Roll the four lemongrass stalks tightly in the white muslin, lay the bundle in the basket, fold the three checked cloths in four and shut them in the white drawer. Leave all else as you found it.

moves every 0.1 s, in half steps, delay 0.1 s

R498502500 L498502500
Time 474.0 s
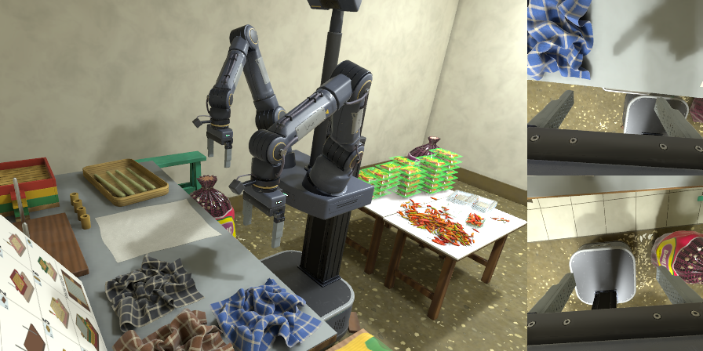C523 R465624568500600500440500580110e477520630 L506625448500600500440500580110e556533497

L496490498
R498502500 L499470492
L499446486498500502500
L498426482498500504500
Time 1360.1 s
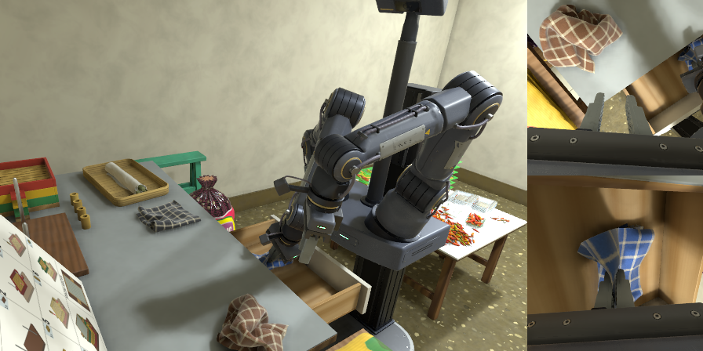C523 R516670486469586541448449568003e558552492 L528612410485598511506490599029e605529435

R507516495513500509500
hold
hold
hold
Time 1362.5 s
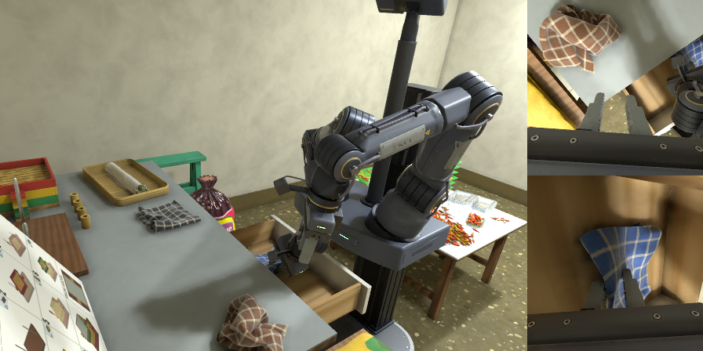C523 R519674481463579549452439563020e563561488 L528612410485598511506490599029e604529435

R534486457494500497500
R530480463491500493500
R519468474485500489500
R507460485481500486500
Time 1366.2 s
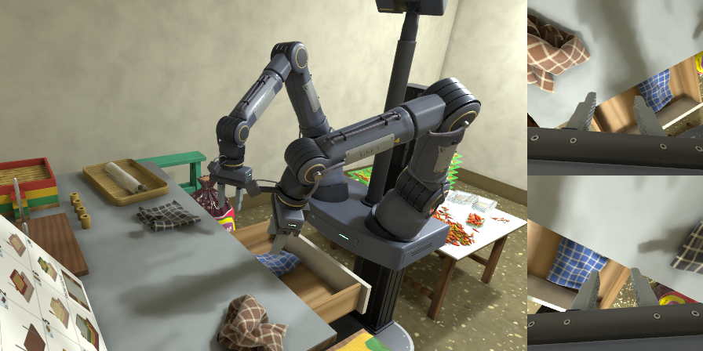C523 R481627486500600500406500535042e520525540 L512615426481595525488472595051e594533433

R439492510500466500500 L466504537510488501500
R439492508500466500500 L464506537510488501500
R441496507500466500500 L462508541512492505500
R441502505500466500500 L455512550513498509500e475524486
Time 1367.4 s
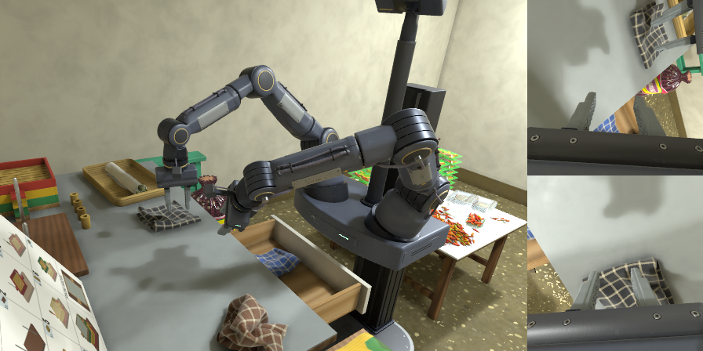C523 R444633488503600502407504463042e497544537 L479624460460575553499442582051e576548428

R446518499500468500500 L440516565516508520500
R450518499500470500500 L446514561514508519500
R462512500498478500500 L460510546511506515500
R476508502500486500500 L473506532507502511500
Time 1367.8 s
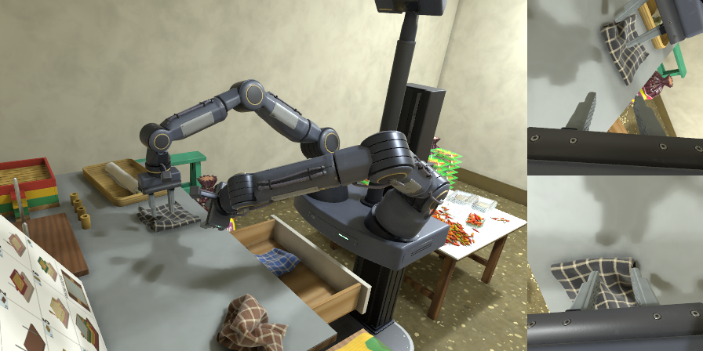C523 R433637488504600503418505443042e490555534 L467627473455563563512435575051e567559426

R490502501500492500500 L489502515
L498500504502500502500
L502498500
hold
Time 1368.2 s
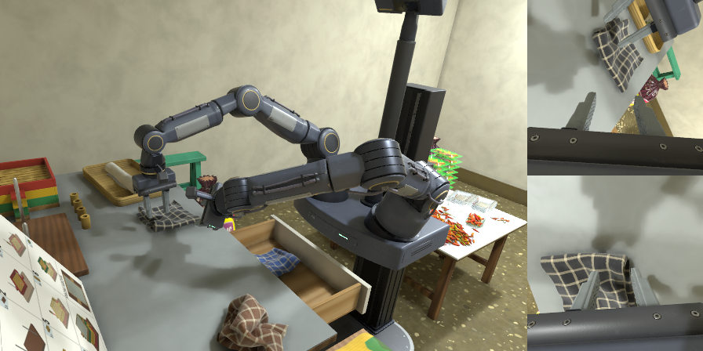C523 R430638488504600503421505439042e488559533 L464628475453560565515433573051e564563426

hold
hold
R504496500
R504496498
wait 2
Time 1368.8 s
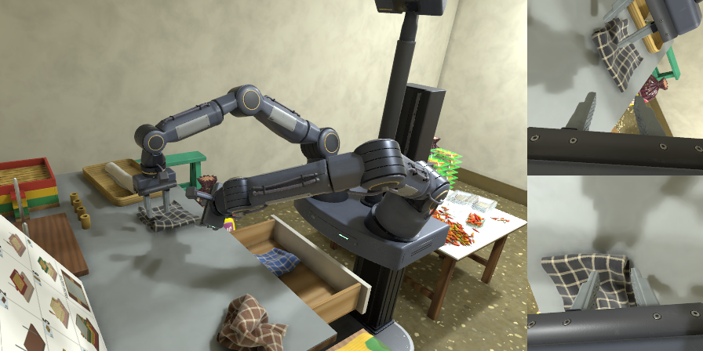C523 R430638488504600503421505439042e488558533 L464628476453560565515433573051e564564426

hold
R498504502
R494512501
R492522499
R494526499
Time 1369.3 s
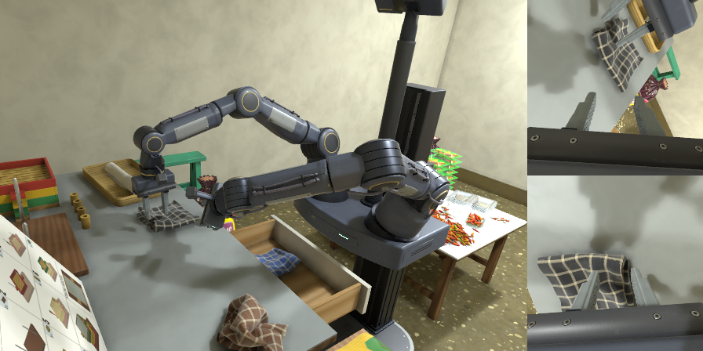C523 R429640488504600503421505439042e487560533 L464628476453560565515433573051e564564426

R496530500
R500530502
R502532502
R502530502
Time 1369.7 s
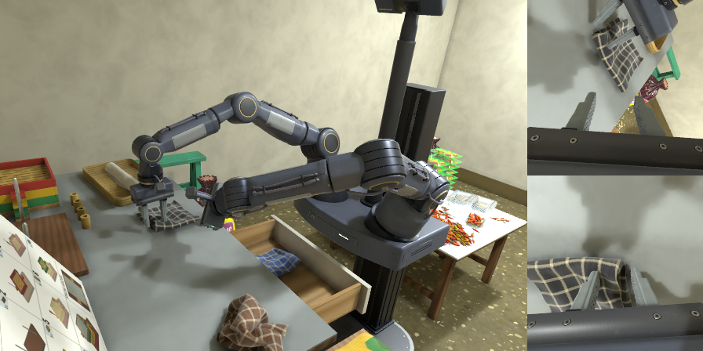C523 R428646488504600503421505439042e486564531 L464628476453560565515433573051e564564426

R502524500
R502514500
R502504500
hold
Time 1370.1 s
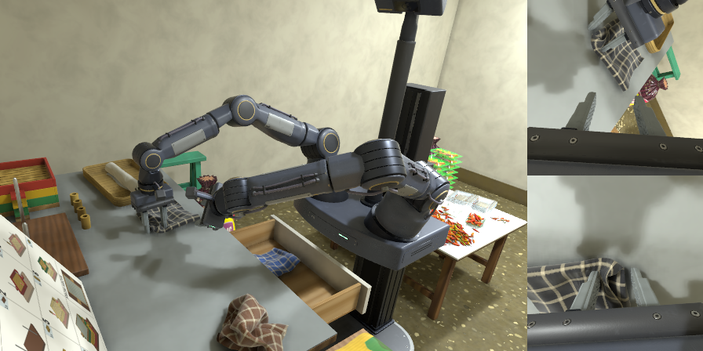C523 R428651488504600503421505439042e485566531 L464628476453560565515433573051e564564426

hold
hold
R504498500500500500492
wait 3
R502498500500500500492
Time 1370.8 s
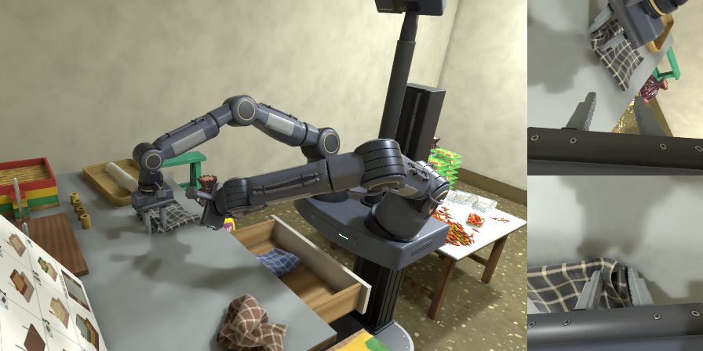C523 R428651488504600503421505439034e485566531 L464628476453560565515433573051e564564426

hold
R502498500500500500492
hold
R502500500500500502492
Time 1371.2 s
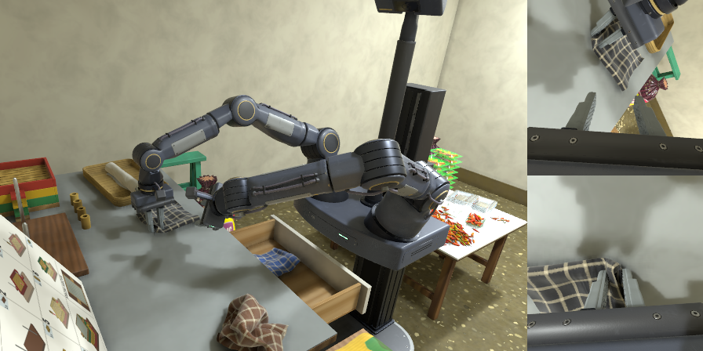C523 R428651488505600503421506439018e485566531 L464628476453560565515433573051e564564426

hold
R502498502500500500496
hold
R502500502500500500497
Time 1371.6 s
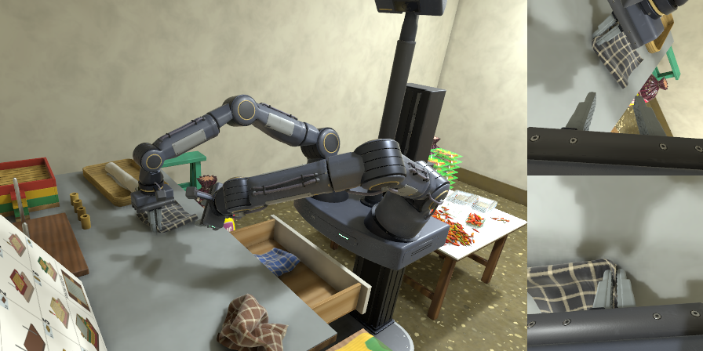C523 R428651487504600503421505439005e485566531 L464628476453560565515433573051e564564426

R502500500
hold
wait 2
R502490502498502496500
R504480504495502491500
